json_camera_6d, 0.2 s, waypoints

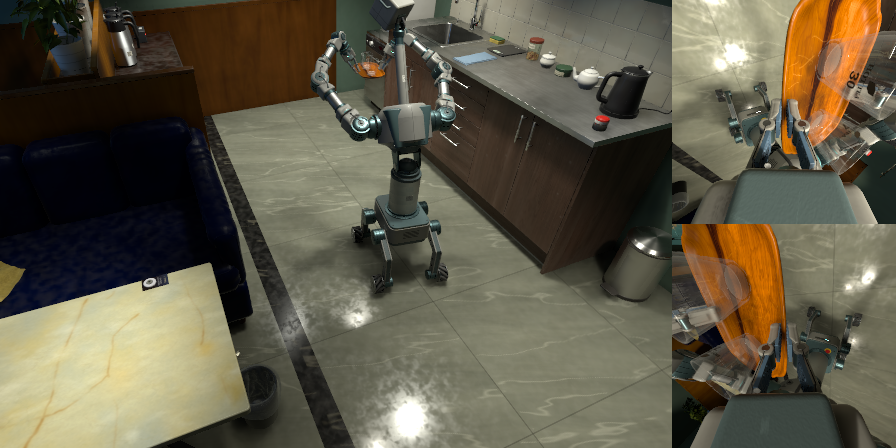R 269 -922 2551, -47 74 47, 85 25 45, 6. L 121 -902 2528, 50 59 63, 84 -51 -18, 6. Base. Camera 1207, 0 -77 -64
{"right": {"position": [0.269, -0.922, 2.551], "rotation": [-0.218, -0.619, 0.755, 0.854, 0.254, 0.454], "gripper": 0.006}, "left": {"position": [0.121, -0.902, 2.528], "rotation": [-0.217, -0.623, 0.752, 0.839, -0.512, -0.182], "gripper": 0.006}, "base": [0.000, 0.000, 0.000]}

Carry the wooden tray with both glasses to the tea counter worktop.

{"right": {"position": [0.266, -0.923, 2.548], "rotation": [-0.211, -0.623, 0.753, 0.853, 0.259, 0.453], "gripper": 0.000}, "left": {"position": [0.127, -0.903, 2.526], "rotation": [-0.206, -0.626, 0.753, 0.842, -0.505, -0.190], "gripper": 0.000}, "base": [0.029, -0.007, -0.120]}
